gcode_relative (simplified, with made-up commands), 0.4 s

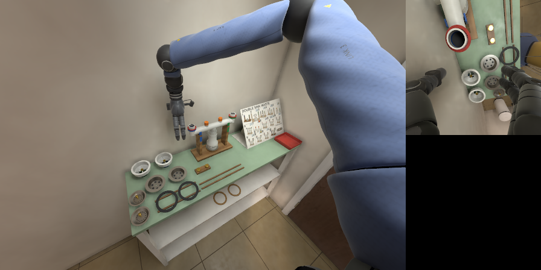R 765 31 283, -1 1 -100, -100 -6 1, 119, tips 0 -72 177, 15 70 178, -15 70 178. Base. Head -8 38. Camera 143 -15 720, 78 -10 -62, -13 -99 0

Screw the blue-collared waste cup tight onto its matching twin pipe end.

G91 G1 X-8.2 Y58.3 Z-76.6 A-0.3 B0.2 C-23.6 S120.2
